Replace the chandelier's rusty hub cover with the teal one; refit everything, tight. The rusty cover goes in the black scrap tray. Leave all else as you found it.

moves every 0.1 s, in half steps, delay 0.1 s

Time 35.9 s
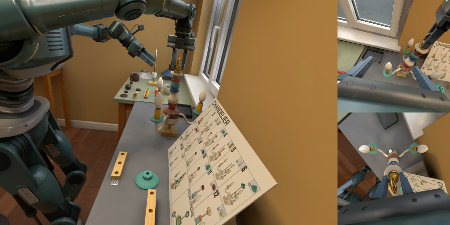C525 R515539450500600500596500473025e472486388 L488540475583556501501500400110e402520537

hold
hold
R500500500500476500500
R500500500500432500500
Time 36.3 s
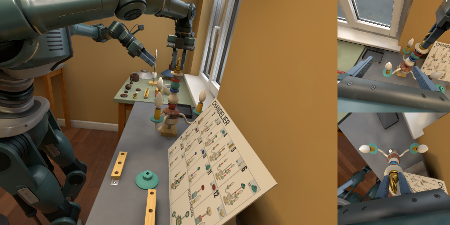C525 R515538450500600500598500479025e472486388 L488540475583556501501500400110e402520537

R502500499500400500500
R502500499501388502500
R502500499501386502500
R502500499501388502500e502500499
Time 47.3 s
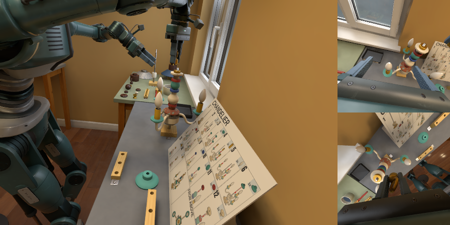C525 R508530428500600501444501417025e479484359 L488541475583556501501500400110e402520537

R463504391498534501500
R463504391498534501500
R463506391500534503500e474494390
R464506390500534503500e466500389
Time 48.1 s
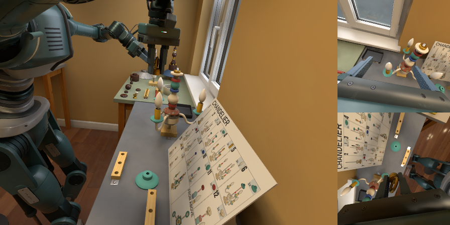C525 R493532382500600501412501453025e467486312 L488541475583556501501500400110e402520537

R464506393498534501500
R465516394498534501500
R466528396498534501500
R469552406498532501500
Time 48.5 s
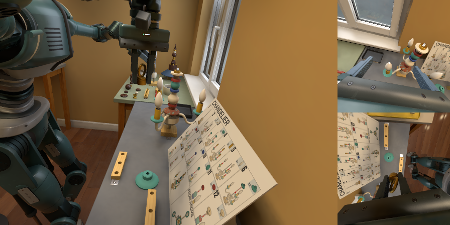C525 R485536360500600501403500476025e452495293 L488540475583556501501500400110e402520537

R473572423498532501500
R482592449498532501500
R489604468498534501500
R495610484499534498500
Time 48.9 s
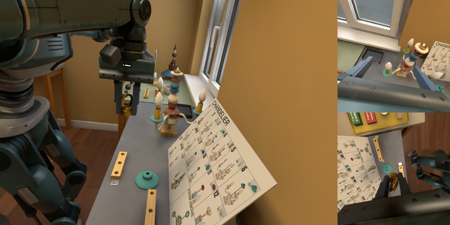C525 R481554348499600500400499500025e441505285 L488540475583556501501500400110e402520537

R498610494499532498500
R499612498500532500500e502510503
R500612500500532500500e515506507
R500610500500532497500
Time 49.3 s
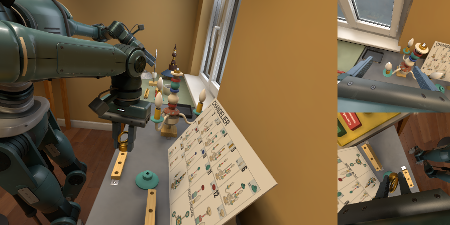C525 R481578347499600500403499524025e442508285 L488540475583556501501500400110e402520537

R500610500500534497500
R500612500500534500500
R499610498500532500500
R499602498499532498500
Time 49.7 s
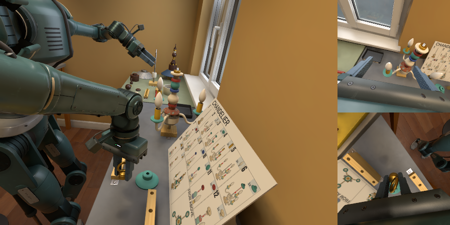C525 R481605347499600500413500550025e449512289 L488541475583556501501500400110e402520537

R500588500499532498500
R500564500500520500500
R500540500502508499500
R500524500
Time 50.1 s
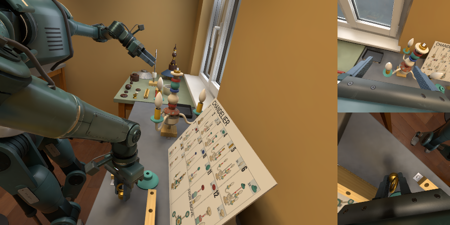C525 R481617347500600500420500560025e454517293 L488540475583556501501500400110e403520537

R500516500
R500508500
hold
R500500500
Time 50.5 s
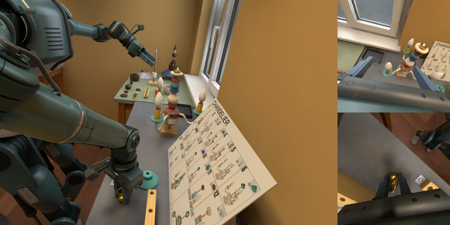C525 R481620347500600500420500560025e455518294 L488540475583556501501500400110e402520537

hold
R500500500500500500524
hold
hold
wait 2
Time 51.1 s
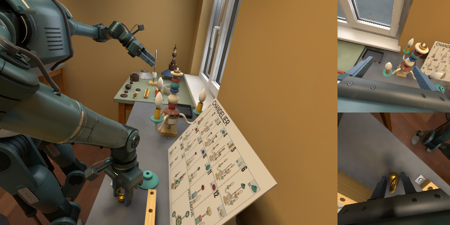C525 R481620347500600500420500560048e455518294 L488540475583556501501500400110e402520537

hold
hold
R500488500
R500472500
R500444500500514500500
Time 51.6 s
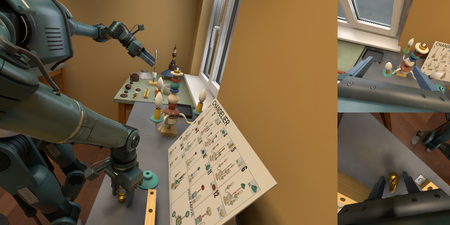C525 R481618347500600500420500560049e454517293 L488540475583556501501500400110e402520537

R501418502500530500500
R501400502500540500500
R500392500498540501500
R500388500498540501500
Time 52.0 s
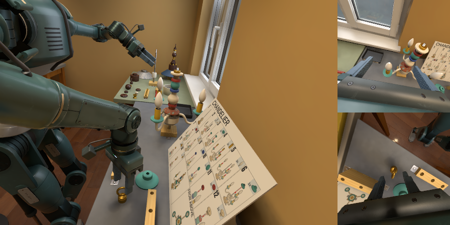C525 R481600347500600500435500576049e446512287 L488540475583556501501500400110e402520537

R501386502500540500500
R501386502500540500500
R500386500498540501500
R500384500498542501500
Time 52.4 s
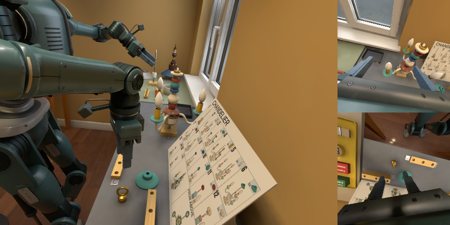C525 R481572347500600500463500593049e440509284 L488540475583556501501500400110e402520537

R501386502500542500500
R503386508500540500500e511476509
R507388517498540501500e524464512
R514396537498540501500
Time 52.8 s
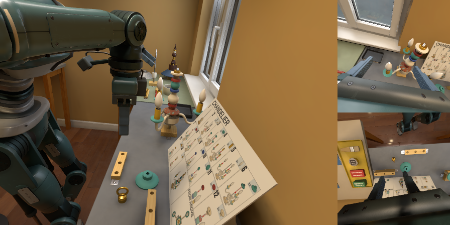C525 R481551348501600500488500599049e442504285 L488540475583556501501500400110e402520537

R521408556501542502500
R527428577500540500500
R531452594500540500500
R534472604500540500500
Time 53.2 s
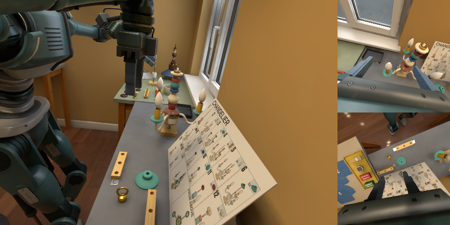C525 R486533361500600500518500598049e456494297 L488540475583556501501500400110e403520537

R536486607500540500500
R536494607500540500500e560458592
R537496609500540500500
R537496609500540497500
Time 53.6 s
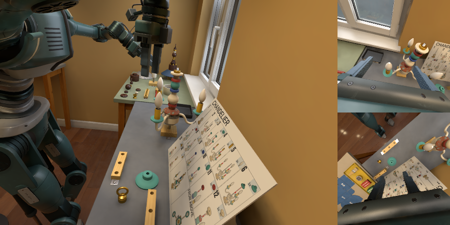C525 R494530387499600500549501587049e469485316 L488540475583556501501500400110e403520537

R536496607500540497500
R536496607502540499500
R536496607502540499500
R537496609500540500500
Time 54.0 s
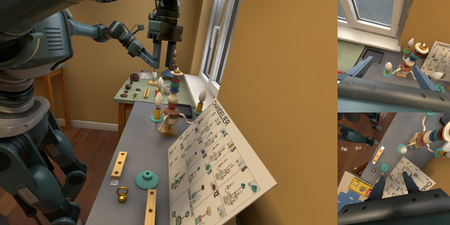C525 R501529410500600500573500569049e477481339 L488540475583556501501500400110e403520537

R539496608499540498500
R539496608500542497500
R538496606500542497500
R536498600502540499500
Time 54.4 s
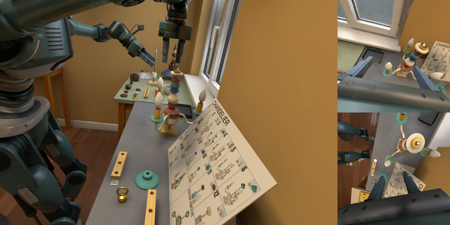C525 R508528430500600499588501547049e477481365 L488540475583556501501500400110e403520537

R534502594502538499500
R527516572500538497500
R519534546500540497500
R511548522500540497500
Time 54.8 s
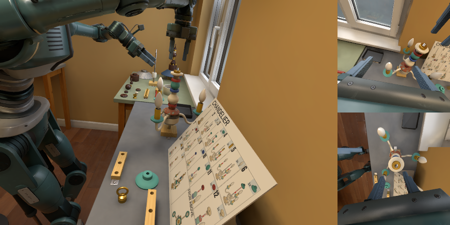C525 R514530448500600500598500520049e473487387 L488541475583556501501500400110e403520537

R506552505500540500500
R503548500500540500500
R502538499500538500500
R500522500499526498500
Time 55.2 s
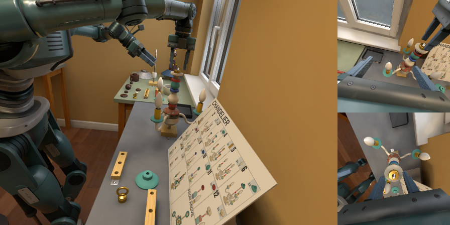C525 R515540450500600500600500491049e474491387 L488540475583556501501500400110e403520537

hold
R500500500
hold
R500500500500500500460
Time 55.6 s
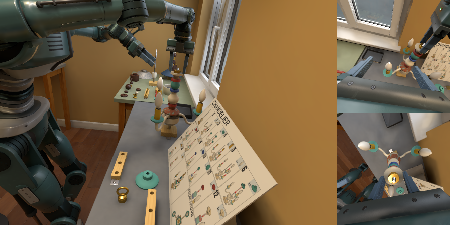C525 R515542450500600500599500483049e474491387 L488540475583556501501500400110e402520537

R500500500500500500460
R500500500500500500460
R500500500500500500462
hold
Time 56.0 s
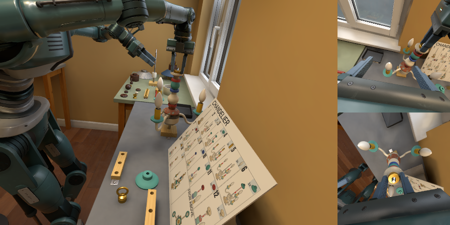C525 R515542450500600500598500483029e474491387 L488540475583556501501500400110e402520537

hold
R500500500500498500500
R500500500501464502500
R500500500501418502500
R502500499500394500500
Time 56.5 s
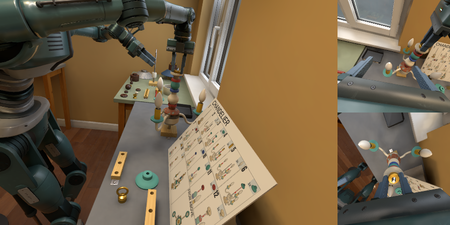C525 R515542450500600500599500510028e474492387 L488540475583556501501500400110e402520537

R502500499500390500500
R502500499501388502500
R502500499501388502500
R502500499501388502500
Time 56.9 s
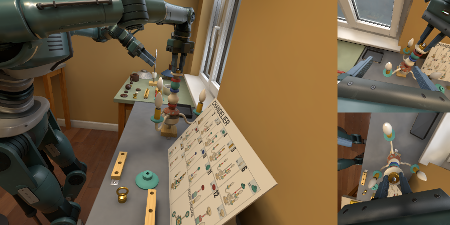C525 R515542450500600500569500573028e475493386 L488540475583556501501500400110e402520537

R502500499500388500500
R502500499500388500500
R503500500500388500500
R503500500500388500500
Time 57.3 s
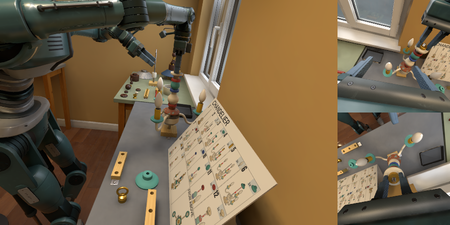C525 R515542450500600500494500600028e475494386 L488540475583556501501500400110e402520537

R503500500501388502500
R503500500501390502500
R501500502500390500500
R501500502500388500500
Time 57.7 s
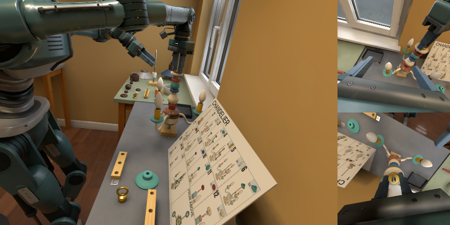C525 R515542450500600500423500564028e475495386 L488540475583556501501500400110e402520537

R501500502501388502500
R501500502501388502500
R501500502501388502500
R501500502501388502500
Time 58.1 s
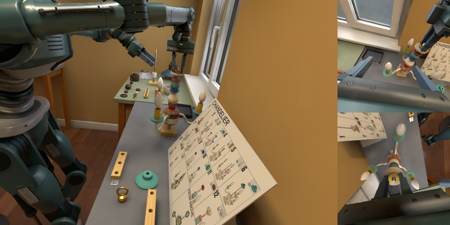C525 R515542450500600500401500488028e476495386 L488540475583556501501500400110e402520537

R501500502501388502500
R501500502500388503500
R500500500500388503500
R500500500500388503500
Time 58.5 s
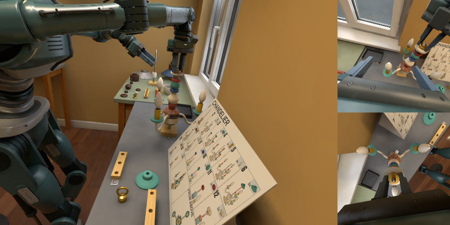C525 R515542450500600500441500419028e476496386 L488540475583556501501500400110e402520537

R500500500500388503500
R500500500500388503500
R500500500500388500500
R500500500500388500500
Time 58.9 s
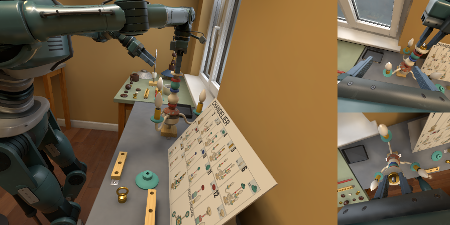C525 R515542450500600500518500402028e476497386 L488540475583556501501500400110e402520537

R500500500500392500500
R500500500500426500500
R500500500498468501500
hold
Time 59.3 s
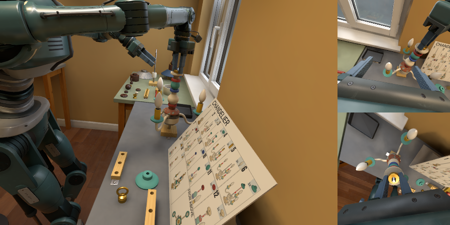C525 R515542450500600500573500432028e476497386 L488540475583556501501500400110e402520537

hold
R500500500500504500510
R500500500500514500500
R500500500500550500500
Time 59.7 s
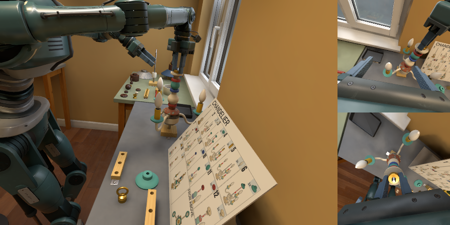C525 R515542450500600500572500431036e476497386 L488540475583556501501500400110e402520537

R500500500500590500500
R500500500500610500500
R500500500499612498500
R500500500499612498500
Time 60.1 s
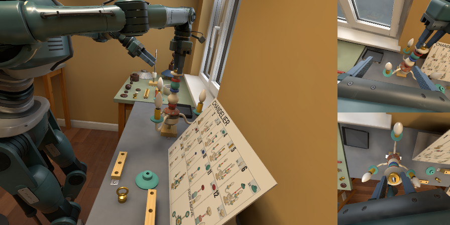C525 R515542450500600500516500401038e476497386 L488540475583556501501500400110e402520537

R500500500499612498500e497490500
R500500500500612500500
R500500500502612499500
R500500500500612497500
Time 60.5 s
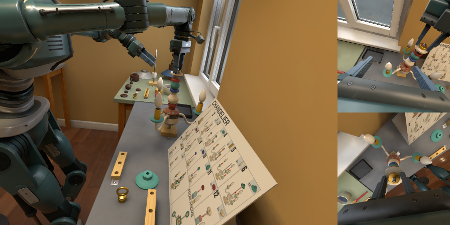C525 R515542450500600500439500421038e475495386 L488540475583556501501500400110e402520537

R500500500499612498500
R498500501500614500500
R500500500500612500500
R502498499500612500500
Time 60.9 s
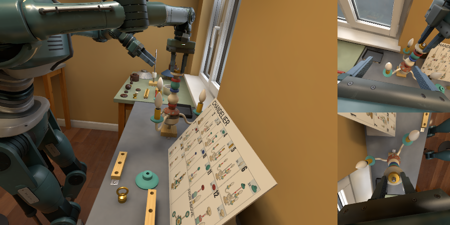C525 R515542450500600500400500491038e475495386 L488541475583556501501500400110e402520537

R500500500499612498500
R500500500499612498500
R500500500499612498500
R500500500500614500500
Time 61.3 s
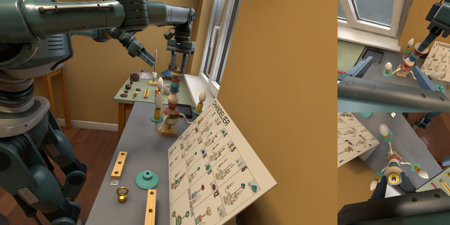C525 R515542450500600500433500574038e475494387 L488540475583556501501500400110e402520537

R500500500500614500500
R500500500499612498500
R500500500499612498500
R498500501499612498500
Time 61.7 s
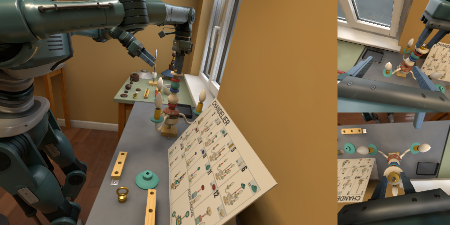C525 R515542450500600500499500600038e475494387 L488540475583556501501500400110e402520537

R500500500499612498500
R500500500500612497500
R500500500502614499500
R499500498500612500500
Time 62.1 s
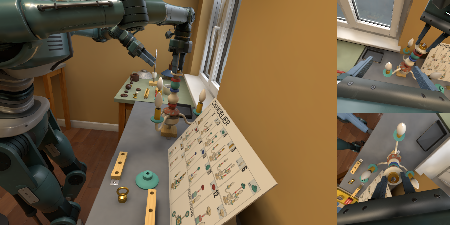C525 R515542450501600500573500569038e475493386 L488540475583556501501500400110e402520537

R502500499500612500500e495488504
R500500500499612498500
R500498500500606500500
R500500500500568500500
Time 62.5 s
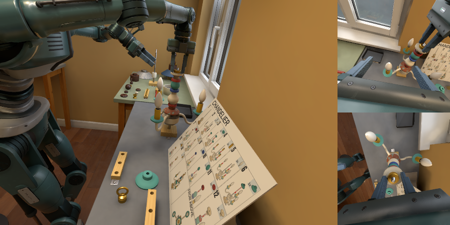C525 R515542450500600500600500494038e474491387 L488541475583556501501500400110e402520537

R502500499
hold
hold
R498500501500496500462
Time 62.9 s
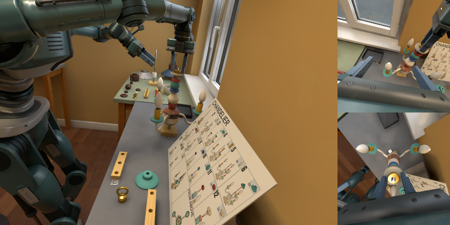C525 R515542450500600500597500474038e474490387 L488540475583556501501500400110e402520537

R500500500500486500500
R500500500500448500500
R502500499501410502500
R502500499501392502500
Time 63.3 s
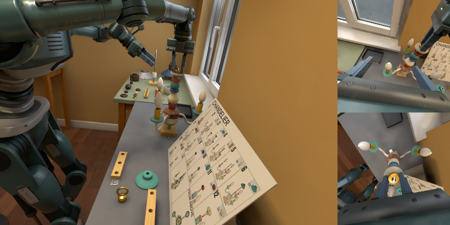C525 R515542450500600500600500500028e474491387 L488540475583556501501500400110e402520537

R502500499500388500500
R502500499500388500500
R502500499500388500500
R502500499500388500500
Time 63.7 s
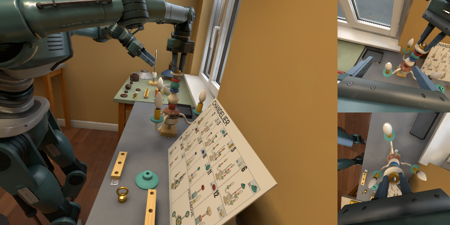C525 R515542450500600500569500573028e475492386 L488540475583556501501500400110e402520537

R502500499500388500500
R502502499500388500500
R502502499501386502500
R503502500500386503500
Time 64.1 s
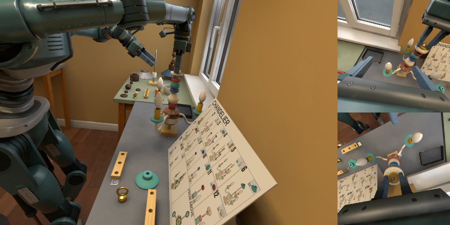C525 R515542450500600500494500600028e475493386 L488540475583556501501500400110e402520537

R503502500500388500500
R501502502500388500500
R501502502500388500500
R501502502501388502500
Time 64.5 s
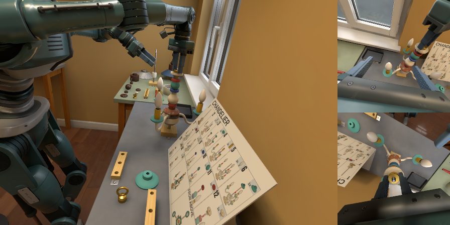C525 R515542450500600500423500563028e475494386 L488540475583556501501500400110e403520537

R501502502501386502500
R501502502501386502500
R501500502501388502500
R501502502501388502500
